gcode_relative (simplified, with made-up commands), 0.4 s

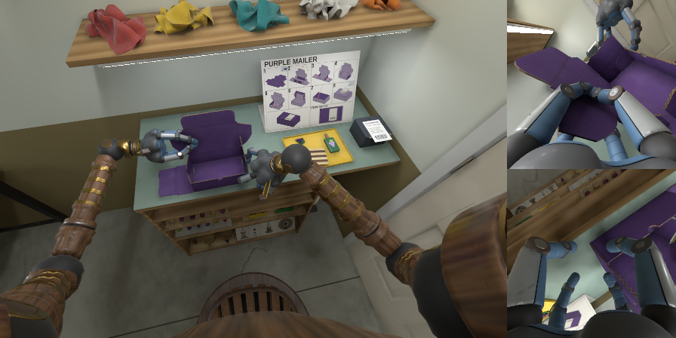R 551 -70 909, 41 34 -85, 80 31 51, 80, tips 0 -49 179, 51 0 179, 0 50 179, -50 0 179. L 664 147 984, 5 -99 -9, -100 -5 -6, 0, tips 0 6 177, 12 4 180, 8 -11 178, -5 -10 173. Base. Head -7 57. Camera 102 -9 1644, 54 -7 -84, -13 -99 0

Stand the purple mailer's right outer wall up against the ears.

T1 G91 G1 X0.9 Y-0.8 Z4.5 A0.7 B-4.8 C1.5 S85.4
T1 M100 (index) -1.0 -0.4 -0.9
T2 G91 G1 X0.2 Y0.4 Z-0.3 A0.0 B0.0 C0.0 S0.5
